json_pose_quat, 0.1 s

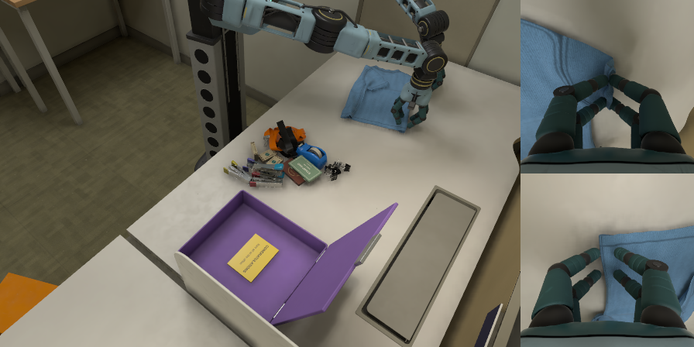R 598 -34 777, 0 0 -100, -100 0 0, 17, tips 18 -17 131, 19 17 131, -19 17 131, -19 -17 131. L 628 157 780, 26 0 -97, 97 0 26, 0, tips 19 9 129, 19 -6 128, -19 -7 129, -19 6 129. Base. Camera 586 -1025 1563, -29 57 -77, 89 45 0
{"right": {"position": [0.598, -0.034, 0.777], "rotation": [0.000, 0.708, -0.707, -0.002], "gripper": 0.017, "thumb": [0.018, -0.017, 0.131], "index": [0.019, 0.017, 0.131], "middle": [-0.019, 0.017, 0.131], "ring": [-0.019, -0.017, 0.131]}, "left": {"position": [0.628, 0.157, 0.780], "rotation": [0.091, 0.700, 0.703, 0.093], "gripper": 0.000, "thumb": [0.019, 0.009, 0.129], "index": [0.019, -0.006, 0.128], "middle": [-0.019, -0.007, 0.129], "ring": [-0.019, 0.006, 0.129]}, "base": [0.000, 0.000, 0.000]}

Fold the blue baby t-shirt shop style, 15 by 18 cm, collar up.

{"right": {"position": [0.597, -0.035, 0.772], "gripper": 0.018}, "left": {"thumb": [0.019, -0.016, 0.113], "index": [0.019, 0.028, 0.101], "middle": [-0.019, 0.028, 0.100], "ring": [-0.019, -0.029, 0.100]}}
